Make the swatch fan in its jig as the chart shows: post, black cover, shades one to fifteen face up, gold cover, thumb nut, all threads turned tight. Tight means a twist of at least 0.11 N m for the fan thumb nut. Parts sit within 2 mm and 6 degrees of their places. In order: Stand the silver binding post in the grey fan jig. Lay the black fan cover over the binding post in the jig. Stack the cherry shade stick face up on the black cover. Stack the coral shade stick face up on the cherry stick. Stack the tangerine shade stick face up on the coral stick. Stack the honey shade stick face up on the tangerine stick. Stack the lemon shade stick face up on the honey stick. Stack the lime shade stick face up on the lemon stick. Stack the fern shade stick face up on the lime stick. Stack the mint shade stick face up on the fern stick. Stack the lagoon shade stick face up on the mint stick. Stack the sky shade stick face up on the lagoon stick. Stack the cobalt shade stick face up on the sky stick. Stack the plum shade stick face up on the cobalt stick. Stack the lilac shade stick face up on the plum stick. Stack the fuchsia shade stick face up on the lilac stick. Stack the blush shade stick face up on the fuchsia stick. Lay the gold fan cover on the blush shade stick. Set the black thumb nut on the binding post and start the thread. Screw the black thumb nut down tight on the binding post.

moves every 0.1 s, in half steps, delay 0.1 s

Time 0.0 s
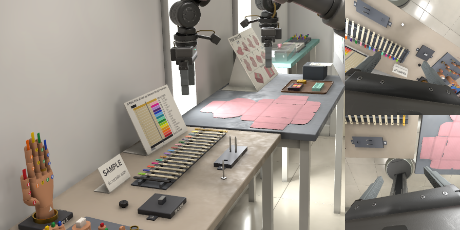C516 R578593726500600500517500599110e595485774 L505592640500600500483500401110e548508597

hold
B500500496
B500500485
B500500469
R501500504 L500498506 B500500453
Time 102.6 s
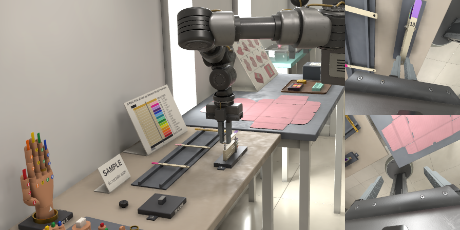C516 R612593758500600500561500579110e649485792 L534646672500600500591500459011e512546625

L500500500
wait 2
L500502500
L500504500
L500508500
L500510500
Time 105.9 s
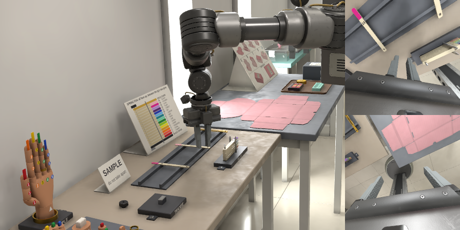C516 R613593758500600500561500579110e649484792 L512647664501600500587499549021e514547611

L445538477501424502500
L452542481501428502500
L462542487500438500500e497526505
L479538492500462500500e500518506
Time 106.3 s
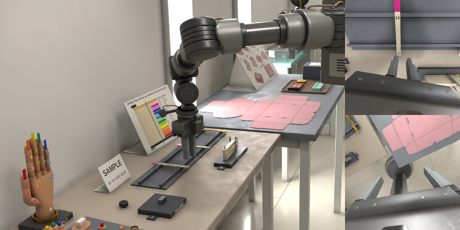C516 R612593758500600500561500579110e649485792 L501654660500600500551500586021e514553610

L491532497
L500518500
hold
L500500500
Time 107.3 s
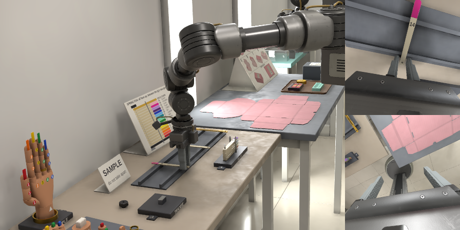C516 R612593758500600500561500579110e649485792 L500660659501600500542500591012e514555611

hold
hold
L502490499500502500500
L504474501500508500500
L514458506500526500500
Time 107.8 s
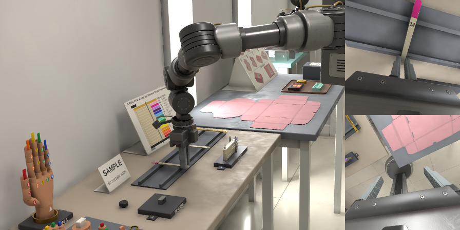C516 R612593758500600500561500579110e649485792 L500658659501600500544500590011e514554610

L531450513500554500500
L546450519500574500500
L555456523500582500500
L560464523500584500500e498470513
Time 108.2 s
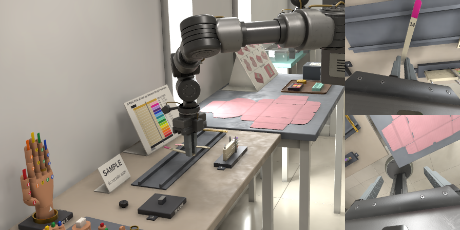C516 R612593758500600500561500579110e649485792 L508648662500600500578500562011e514548610

L564472524500584500500e496470522
L567480527500582500500
L569490527499582498500
L569496527499582498500
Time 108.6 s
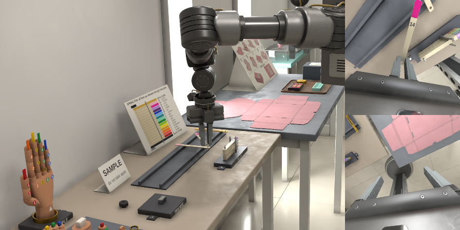C516 R612593758500600500561500579110e649485792 L521644667500600500600500508011e513544616

L567502525499578498500
L555502523500564500500
L539500517500546500500
L522502510500526500500
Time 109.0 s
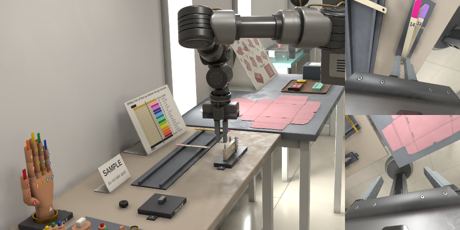C516 R612593758500600500561500579110e649485792 L532644672500600500593500463011e512544624

L509508503
L502512499
hold
hold
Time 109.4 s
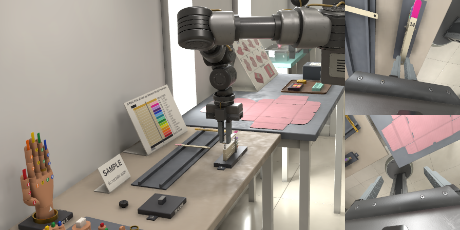C516 R612593758500600500561500579110e649485792 L533646672500600500591500459011e512545625

hold
L503500501
L503504501
L501508502
L500512500
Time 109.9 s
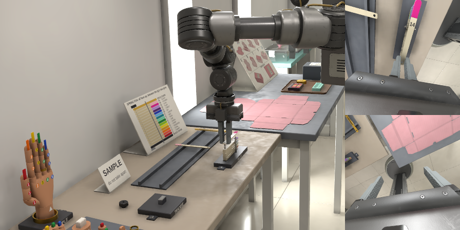C516 R612593758500600500561500579110e649485792 L534646672500600500591500459011e512546626

hold
hold
hold
L500506500
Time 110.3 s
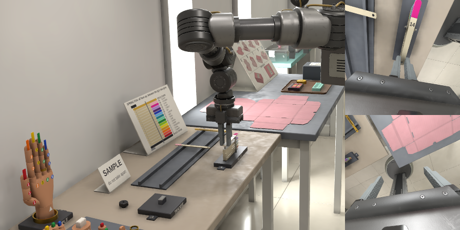C516 R612593758500600500561500579110e649485792 L534648672500600500591500459011e511547626

L500510500
L500512500
L500510500500500500510e499500504
L500508500
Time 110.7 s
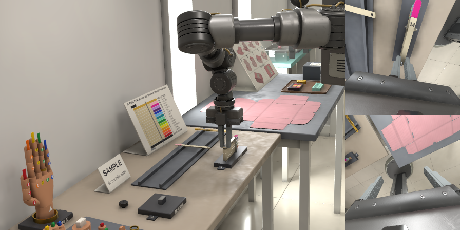C516 R612593758500600500561500579110e649485792 L534650672500600500591500459011e511548626

hold
L500500500
hold
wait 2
L500478500500494500500
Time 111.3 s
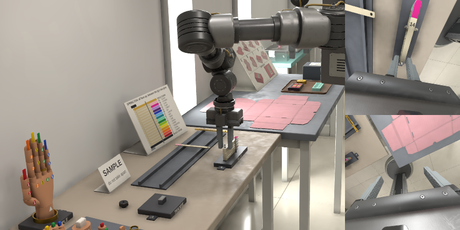C516 R612593758500600500561500579110e649484792 L533650672500600500591500459021e511548627

L499460503500486500500
L491464519502468499500
L485484534500452500500
L477496549500436500500
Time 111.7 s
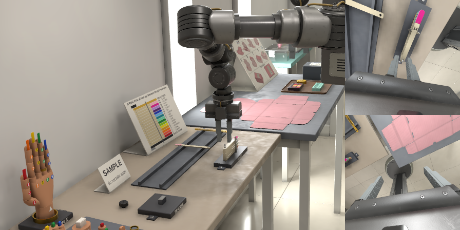C516 R613593758500600500561500579110e649484792 L532644676500600500598500478021e511544627

L474500556500428500500
L470504559500424500500e500502548
L472508559500422500500e501506550
L474516556500422500500e501512550
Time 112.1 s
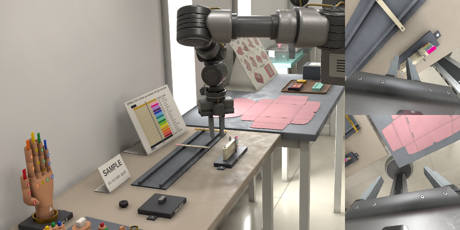C516 R612593758500600500561500579110e650485792 L526645687500600500595500530021e511545637

L475524554500424500500
L476534549500422500500
L477540547500424500500
L481540539501428502500
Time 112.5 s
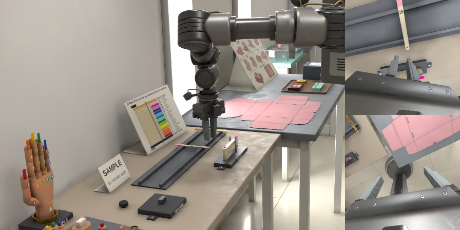C516 R612593758500600500561500579110e649484793 L521651698501600500566500575021e512551646

L485540532501438502500
L491538518501460502500
L496532508
L500520500
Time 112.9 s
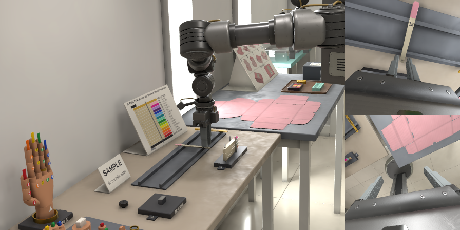C516 R612593758500600500561500579110e649484793 L519659702500600500541500591021e513558650

L500508500500500500500
hold
hold
L500498500500500500479
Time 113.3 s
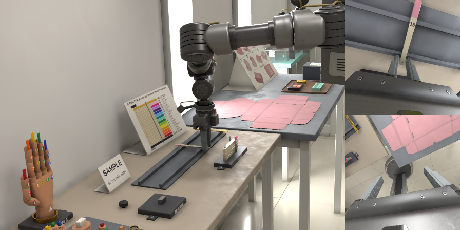C516 R612593758500600500561500579110e649484793 L519660702500600500541500591021e513559651

hold
hold
hold
L502498499500502500500
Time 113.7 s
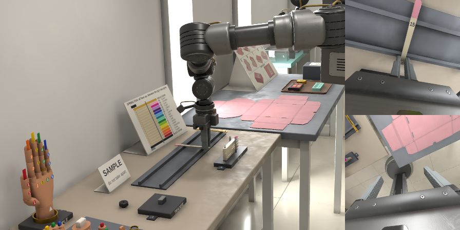C516 R612593758500600500561500579110e649484793 L519660702500600500541500591011e513559651

L501484497500506500500
L503468495500516500500
L507454483500542500500
L517452467500566500500e493452471
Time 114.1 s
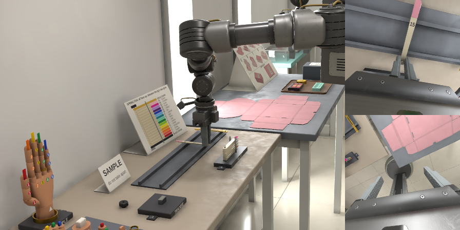C516 R612593758500600500561500579110e649484793 L520655701500600500553500585011e512554649

L522454456500578500500e495450464
L524458449500582500500
L525464446499582498500
L528474441499584498500
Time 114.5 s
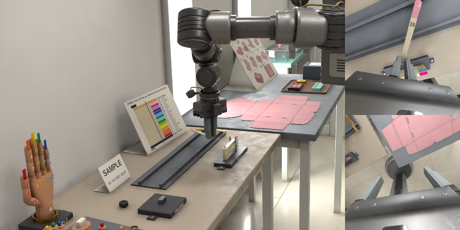C516 R613593758500600500561500579110e649485792 L525646691500600500590500543011e511546640

L529486439500582500500
L531494438500582500500
L530498441500580500500e501490456
L527500446500574500500
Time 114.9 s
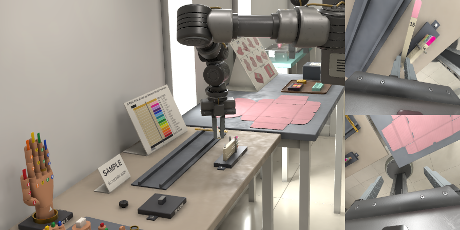C516 R612593758500600500561500579110e649484792 L530644679500600500599500487011e511543630

L520502458500556500500
L514502471497536499500
L505506488497518499500
L501510497
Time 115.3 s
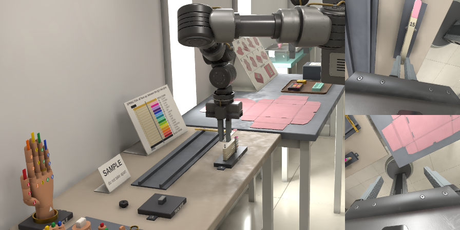C516 R612593758500600500561500579110e649484793 L533644672500600500591500459011e512543625

L500510500500500500500
hold
hold
hold
